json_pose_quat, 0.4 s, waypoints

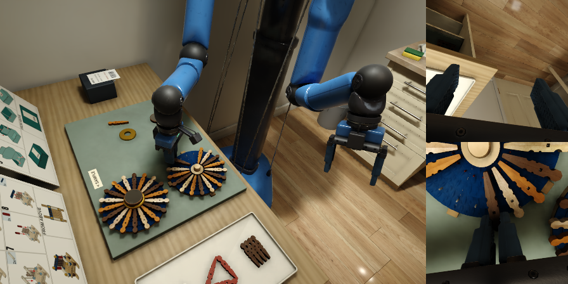R 497 8 59, 0 0 -100, 94 34 0, 11. L 325 461 201, 29 29 -91, -4 96 29, 94. Base. Camera 873 402 693, -59 -38 -72, -61 79 8
{"right": {"position": [0.497, 0.008, 0.059], "rotation": [0.001, -0.575, -0.818, -0.001], "gripper": 0.011}, "left": {"position": [0.325, 0.461, 0.201], "rotation": [0.146, 0.001, 0.978, 0.147], "gripper": 0.094}, "base": [0.000, 0.000, 0.000]}

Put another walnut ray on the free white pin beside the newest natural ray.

{"right": {"position": [0.497, 0.007, 0.056], "rotation": [0.001, -0.574, -0.819, -0.002], "gripper": 0.000}}
